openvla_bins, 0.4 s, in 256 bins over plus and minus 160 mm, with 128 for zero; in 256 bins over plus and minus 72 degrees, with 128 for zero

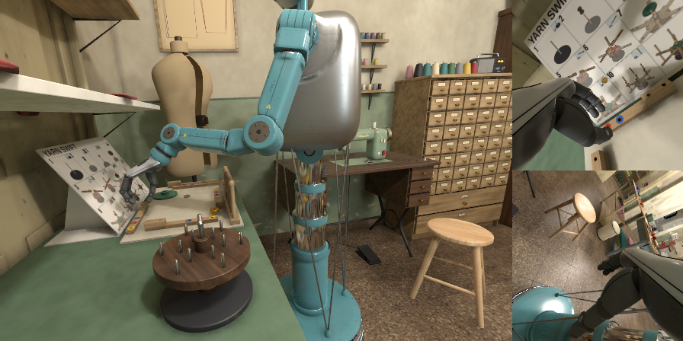R 279 23 1236, -4 100 -3, 98 3 -19, 96, tips 15 -12 123, 21 106 124, 4 106 125. L -358 89 745, -5 98 20, 94 -1 33, 29, tips 15 -25 124, 24 -69 125, 7 -69 125. Base. Camera 329, -5 -97 -24

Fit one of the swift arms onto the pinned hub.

128 128 128 128 128 128 255 128 128 128 128 128 128 128 128 128 101 126 189 128 135 131 77 128 128 128 128 128 128 128 128 128 128 128 128
